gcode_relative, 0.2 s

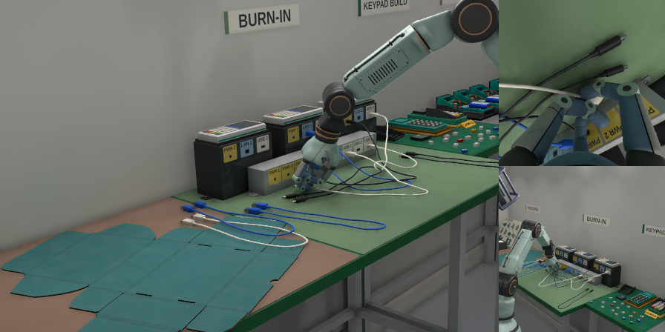R 535 326 805, 33 11 -94, 89 29 34, 14, tips 0 28 101, 8 2 128, -8 2 128. Base. Camera -528 1545 1338, 69 -67 -27, -70 -71 -6

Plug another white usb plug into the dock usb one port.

G91 G1 X-0.5 Y-1.8 Z24.9 A0.2 B0.5 C-0.5 S0.5
